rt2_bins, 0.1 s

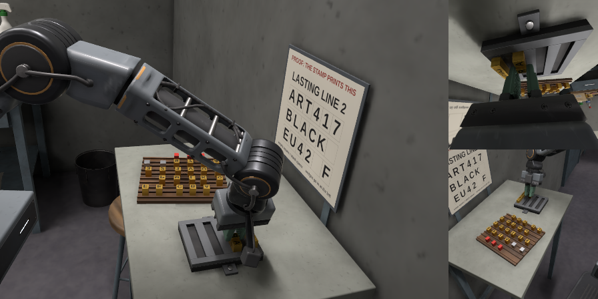R 603 39 909, -9 38 -92, -97 -23 0, 15. Camera 512 -533 1369, 9 89 -45, 99 -6 8

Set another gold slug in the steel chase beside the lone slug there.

0 128 128 127 128 128 128 255
